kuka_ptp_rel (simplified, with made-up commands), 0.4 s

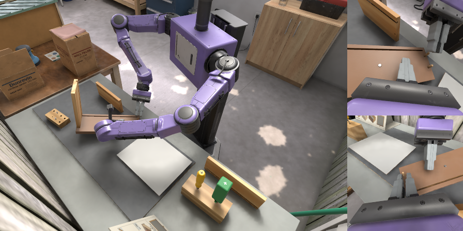R joints 92 31 56 124 -13 43 72, 425 64 834, 50 69 -52, 86 -48 19, 11. L joints 74 28 90 61 102 100 -132, 520 67 822, -45 -63 -63, -81 58 -1, 0. Torso joints 695. Base. Camera 644 773 1624, -35 -58 -74, -88 48 4

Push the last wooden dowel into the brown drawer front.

R: PTP_REL {A1 -0.95, A2 0.18, A3 0.61, A4 -0.17, A5 0.41, A6 0.24, A7 -1.30}
L: PTP_REL {A1 -0.42, A2 -0.32, A3 -0.11, A4 -0.65, A5 -0.01, A6 -0.16, A7 -0.49}
SET_torso({t1 4.5})
